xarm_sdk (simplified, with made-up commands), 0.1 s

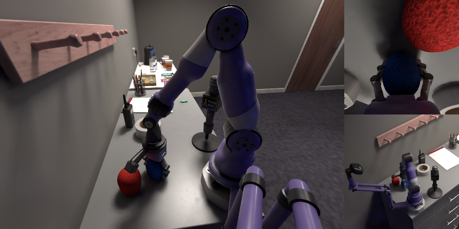R 217 52 14, -1 0 -100, 99 -11 -1, 59. Camera 37 318 430, 36 -78 -52, -91 -42 0
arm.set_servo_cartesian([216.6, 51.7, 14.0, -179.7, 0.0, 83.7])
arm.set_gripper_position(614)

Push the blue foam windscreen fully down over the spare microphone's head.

arm.set_servo_cartesian([216.7, 51.2, 16.6, -179.7, 0.1, 83.7])
arm.set_gripper_position(608)
